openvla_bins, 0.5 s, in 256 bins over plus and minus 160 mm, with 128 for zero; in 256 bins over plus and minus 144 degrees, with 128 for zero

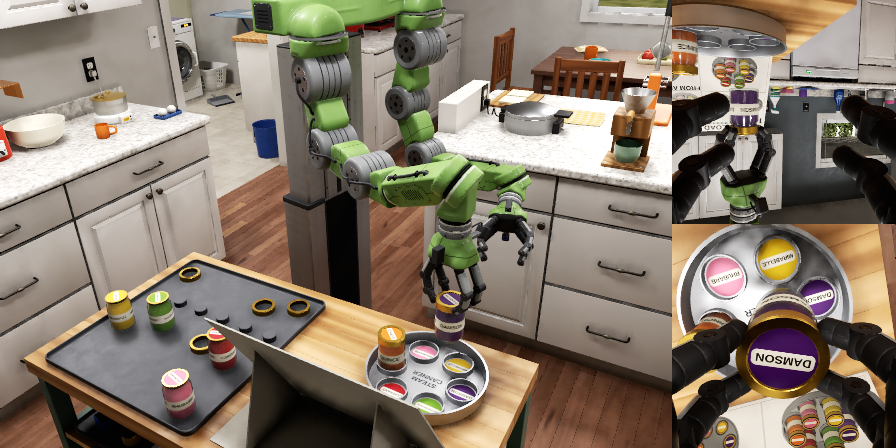R 225 147 1152, 5 88 46, 63 33 -70, 40, tips 19 -29 146, 18 27 146, -18 27 145, -18 -28 146. L 394 70 1393, -28 73 -62, 95 11 -31, 68, tips 19 42 147, 18 -42 147, -18 -41 147, -18 42 147. Base. Camera 883, -5 -89 -46

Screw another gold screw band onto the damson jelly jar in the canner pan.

136 137 113 128 123 126 51 128 128 128 128 128 128 128 128 128 128 128 128 128 128 128 128 128 128 138 128 128 128 128 128 128 128 128 128 128 128 128 128 128 128
